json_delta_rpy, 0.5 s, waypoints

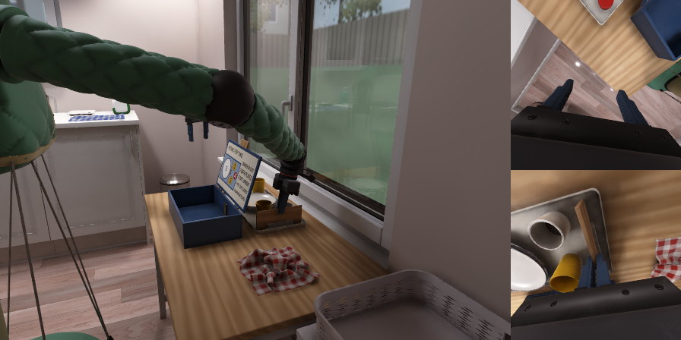R 860 -13 68, -21 -1 -98, 7 -100 0, 5. L 648 470 254, 0 0 -100, -82 -58 1, 80. Base. Camera 447 -1022 531, 29 92 -28, 95 -30 0

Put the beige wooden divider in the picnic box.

{"right": {"position": {"x": 2.1, "y": -13.5, "z": 39.3}, "rotation": {"roll": -0.2, "pitch": 0.6, "yaw": 0.0}, "grip": 0.00}, "left": {"position": {"x": 0.0, "y": -0.2, "z": 0.1}}}
